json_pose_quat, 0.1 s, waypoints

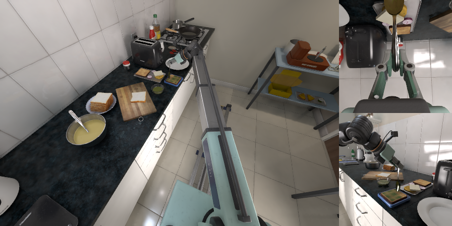R 829 563 159, 5 79 -61, -100 7 0, 11. Base. Camera 23 201 669, 57 25 -78, 41 -91 0
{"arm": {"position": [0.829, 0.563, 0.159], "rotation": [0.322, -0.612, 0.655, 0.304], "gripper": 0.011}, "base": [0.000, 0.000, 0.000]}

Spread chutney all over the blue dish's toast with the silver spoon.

{"arm": {"position": [0.867, 0.560, 0.157], "rotation": [0.321, -0.614, 0.655, 0.300], "gripper": 0.000}}
